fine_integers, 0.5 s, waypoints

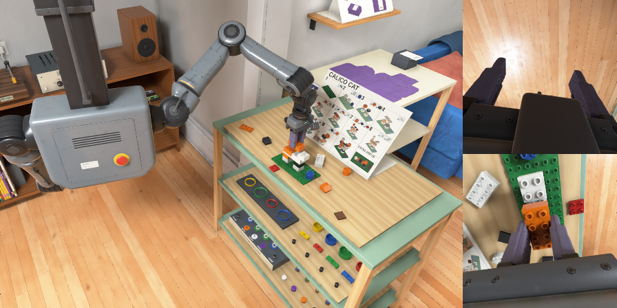R -28 -707 907, -1 0 -100, -29 96 1, 30. L 535 176 602, 0 0 -100, 0 -100 0, 94. Base. Camera -1026 -94 1755, 74 -26 -62, -31 -95 2
-2804,-70717,90729,4621,-31013,-93,3032,53456,17560,60223,31412,-1,2,9400,0,0,0

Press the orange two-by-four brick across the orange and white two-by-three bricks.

-2662,-70651,89523,4655,-30996,-89,1931,53430,17558,60220,31416,1,0,9400,-6,-2,-1
